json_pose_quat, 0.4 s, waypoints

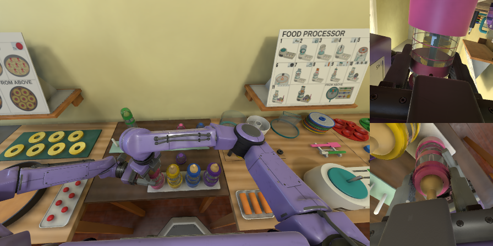R 328 121 145, 0 0 -100, -85 53 -1, 54. L 327 119 96, -16 -98 -15, 99 -16 0, 57. Base. Camera 129 -3 641, 68 -2 -74, -4 -100 0
{"right": {"position": [0.328, 0.121, 0.145], "rotation": [0.002, -0.484, 0.875, -0.002], "gripper": 0.054}, "left": {"position": [0.327, 0.119, 0.096], "rotation": [0.423, 0.576, 0.492, -0.498], "gripper": 0.057}, "base": [0.000, 0.000, 0.000]}

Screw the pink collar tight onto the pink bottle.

{"right": {"position": [0.328, 0.121, 0.144], "rotation": [0.003, -0.011, 1.000, 0.001], "gripper": 0.044}, "left": {"position": [0.327, 0.119, 0.097], "rotation": [0.423, 0.576, 0.492, -0.497], "gripper": 0.052}, "base": [0.000, 0.000, 0.001]}
